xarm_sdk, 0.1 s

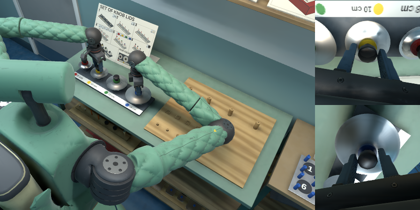R 598 59 90, 0 0 -100, -75 -66 0, 42. L 599 338 96, 0 -1 -100, 23 97 -1, 42. Base. Camera -149 -532 1124, 54 34 -77, 57 -82 4
right.set_servo_cartesian([598.4, 59.2, 90.1, -180.0, -0.1, -48.4])
right.set_gripper_position(321)
left.set_servo_cartesian([599.1, 338.3, 95.6, -179.7, 0.0, 166.7])
left.set_gripper_position(324)
base.move(0.0, 0.0, 0.0)

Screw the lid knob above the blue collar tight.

right.set_servo_cartesian([598.7, 59.5, 89.7, -180.1, -0.1, -21.4])
left.set_servo_cartesian([598.6, 338.2, 94.9, -179.7, 0.0, 193.2])
